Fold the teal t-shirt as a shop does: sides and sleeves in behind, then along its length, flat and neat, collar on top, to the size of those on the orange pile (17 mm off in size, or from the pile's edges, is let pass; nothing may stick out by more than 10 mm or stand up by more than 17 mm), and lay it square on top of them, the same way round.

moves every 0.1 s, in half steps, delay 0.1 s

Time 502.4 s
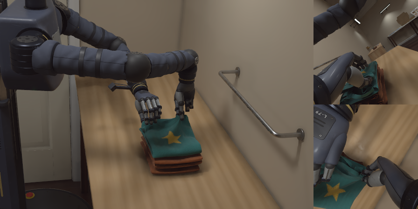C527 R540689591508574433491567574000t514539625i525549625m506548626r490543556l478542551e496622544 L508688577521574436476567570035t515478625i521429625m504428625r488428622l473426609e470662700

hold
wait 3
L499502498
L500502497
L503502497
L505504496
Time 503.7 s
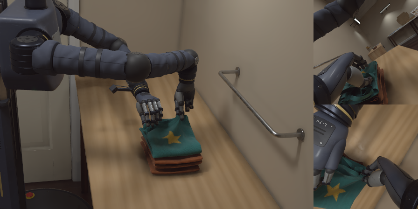C527 R540689591508574433491567574000t514539625i525549625m506548626r490543556l478542551e496622544 L509689574521574436476567570035t515478625i521429625m504428625r488428622l473426609e471663698

L502500493
L502500496
hold
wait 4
Lt500494500i500505500m500505500r500505500l500505500
L500502503
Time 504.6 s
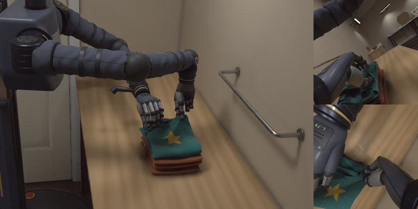C527 R540689591508574433491567574000t514539625i525549625m506548626r490543556l478542551e496622544 L510689573521574436476567570035t515478625i521429625m504428625r488428622l473426609e471663697

L500504503t500494500i500505500m500505500r500505500l500505500
L498504504t500494500i500505500m500505500r500505500l500505500
Lt500495500i500505500m500505500r500505500l500505500
L498502504t500495500i500505500m500505500r500505500l500505500
L500502503t500494500i500505500m500505500r500506500l500505500
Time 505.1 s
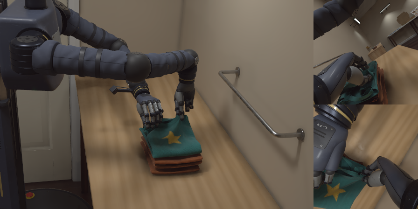C527 R540689591508574433491567574000t514539625i525549625m506548626r490543556l478542551e496622544 L509690574521574436476567570018t515469625i521436625m504436625r488436622l473434609e471663697

L500504503t500494500i500505500m500505500r500506500l500505500
L498504504t500494500i500505500m500505500r500506500l500505500
L498504504t500494500i500505500m500505500r500506500l500505500
L498502504t500494500i500506500m500505500r500506500l500505500
L500502503t500493500i500506500m500505500r500506500l500505500
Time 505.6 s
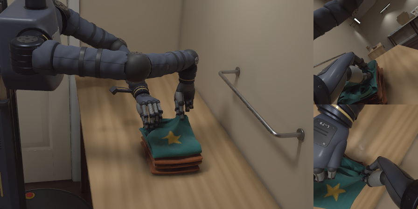C527 R540689591508574433491567574000t514539625i525549625m506548626r490543556l478542551e496622544 L509691575521574436476567570004t515462625i521443626m504444625r487445622l472442609e470663698

L498502501t500493499i500507499m500506499r500506500l500505500
L498502501t500492498i500508498m500506499l500505500
Lt500496498m500507499l500505500
Lt501483495i499508497m500503498
Lt504465486i498516493m501507495
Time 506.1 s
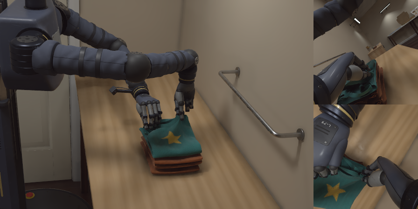C527 R540689591508574433491567574000t514539625i525549625m506548626r490543556l478542551e496622544 L509691575521574436476567570000t515461626i522448626m504449626r487452622l472449609e470663698

Lt506450474i497524488m501511493
Lt507449469i497528485m501513492
hold
hold
Lt508452470
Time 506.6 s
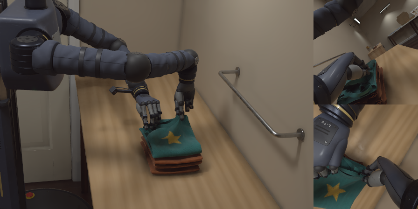C527 R540689591508574433491567574000t514539625i525549625m506548626r490543556l478542551e496622544 L509691575521574436476567570000t514456625i521445627m501449625r487452622l472451609e470663698

L500498500
L500496503
L498494504
R498500501 L498492507
L498490507
R500498503 L498492507
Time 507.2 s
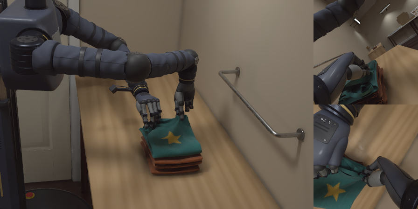C527 R540689591508574433491567574000t514539625i525549625m506548626r490543556l478542551e496622544 L509690576521574436476567570000t514456625i521445627m501449625r487452622l472451609e470663699

R500498503 L498494510
R498498501 L498494510
R498498501 L496494511
R498498501 L496496511
L496498511
